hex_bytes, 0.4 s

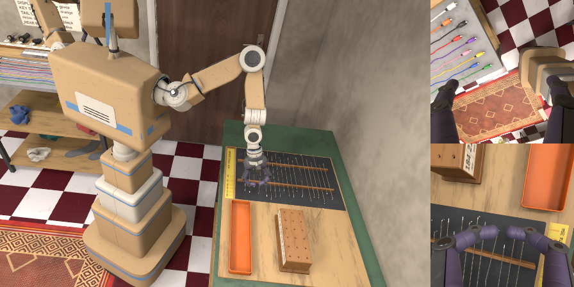R 259 936 777, 22 93 -31, -98 21 -4, 10, tips 0 -13 130, 0 13 130. L -597 786 1540, 0 100 0, 88 0 -47, 126, tips 0 75 146, 0 -74 147. Base. Camera 1030, 6 68 73, 100 -9 0

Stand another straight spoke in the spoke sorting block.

56E9D493582E4EA933EB88008008008008008007FD8047FD800800800000800800800800800800800800800
